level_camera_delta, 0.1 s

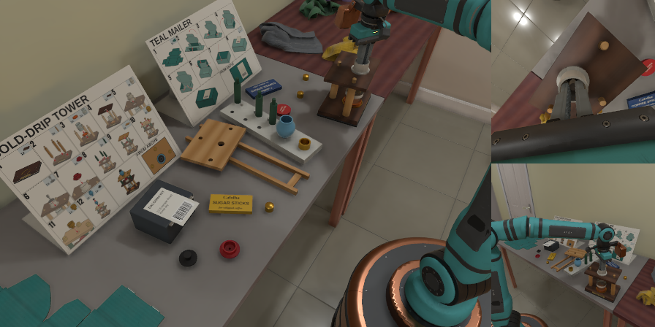R 367 636 1064, 0 100 0, -92 0 -39, 10. Camera 821, 0 72 70, 100 0 0

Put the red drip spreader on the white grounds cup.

R500493500500500500503
